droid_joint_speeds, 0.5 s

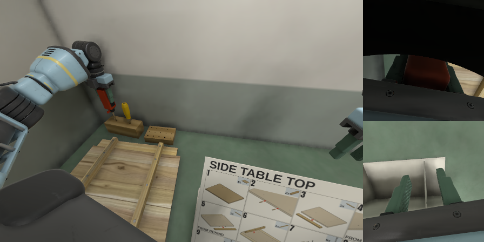R joints 133 43 -94 91 -78 97 -152, 540 -250 265, 1 0 -100, 34 -94 0, 40. L joints 110 61 -65 57 76 -105 3, 539 596 207, -1 0 -100, 17 -99 0, 42. Torso joints 410. Base. Head 25 40. Camera 189 36 536, 69 32 -64, 42 -91 0

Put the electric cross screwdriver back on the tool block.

[0.00, 0.00, 0.00, 0.00, 0.00, 0.00, 0.00, 0.63, -0.15, 0.02, 0.01, 0.04, 0.02, 0.13, 0.02, 0.71, 0.000, 0.000, 0.000, 0.000, 0.00, 0.00]
